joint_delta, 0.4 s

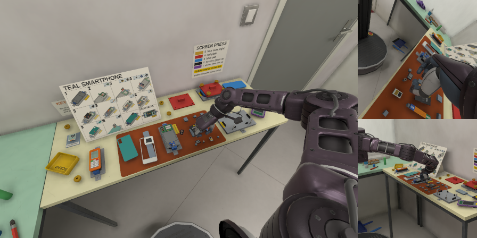R joints 79 64 -104 87 127 -56 -87, 442 -258 45, 0 0 -100, -1 100 0, 8, tips 14 25 91, 15 54 92, 5 36 62, -8 34 55, -18 33 50. Torso joints 613. Base. Head -20 49. Camera 124 -30 581, 62 -23 -75, -34 -94 0

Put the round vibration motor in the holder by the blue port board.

R456494503488501529471501t500500500i500500500m500500500r500500500l500500500 B500500500
